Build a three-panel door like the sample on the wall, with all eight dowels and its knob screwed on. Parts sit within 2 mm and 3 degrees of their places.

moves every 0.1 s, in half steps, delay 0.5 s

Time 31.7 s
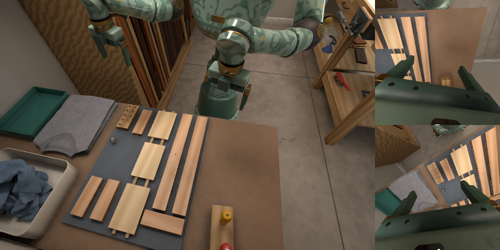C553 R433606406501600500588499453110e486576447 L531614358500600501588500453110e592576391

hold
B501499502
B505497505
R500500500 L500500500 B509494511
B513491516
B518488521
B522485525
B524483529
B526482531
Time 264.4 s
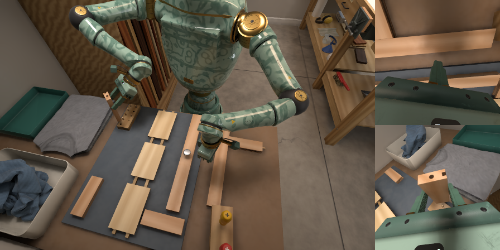C553 R414650391430557457448500585050e397582443 L521673334504600497448499415000e588615358

hold
hold
hold
R501500502
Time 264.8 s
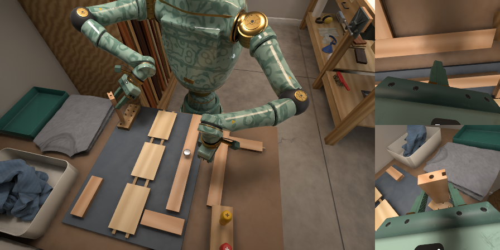C553 R418652393430557457448501585050e400582440 L521673334504600497448499415000e588615358

R501506502
R500510500
R500510500
R501510502
R499514503
R498516501
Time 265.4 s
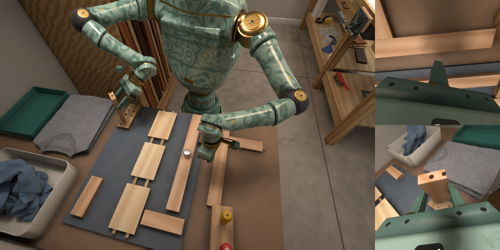C553 R419652393430557457448501585050e400583439 L521673334504600497448499415000e588615358

R498516501
R500518500
R501522502
R498498501501500497500
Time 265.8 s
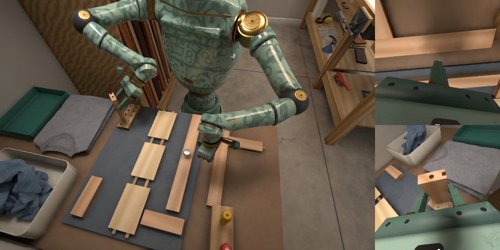C553 R419654393429556457448500585050e400584439 L521673334504600497448499415000e588615358

hold
hold
hold
R503498501
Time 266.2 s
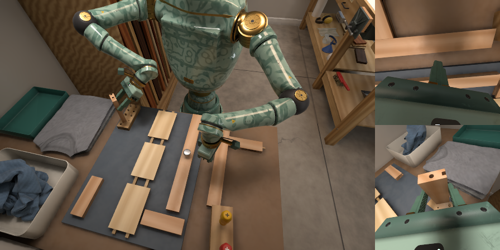C553 R419655393429555457448500585050e401585438 L521673334504600497448499415000e588615358

hold
hold
hold
R502488503501500497500
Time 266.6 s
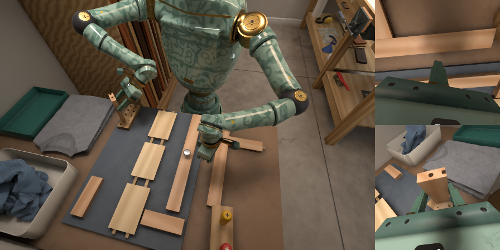C553 R418655393430556457448501585050e400585439 L521673334504600497448499415000e588615357

R502476503
R501464502
R501458502499502498500
R505460497496502493500
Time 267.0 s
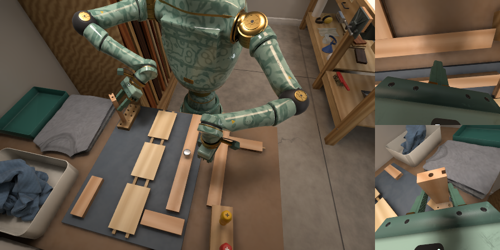C553 R418655392430556457448501585050e400585438 L521673334504600497448499415000e588615358

R512470488489502486500
R531494467473502467500
R555516444459502448500
R576524428452498433500
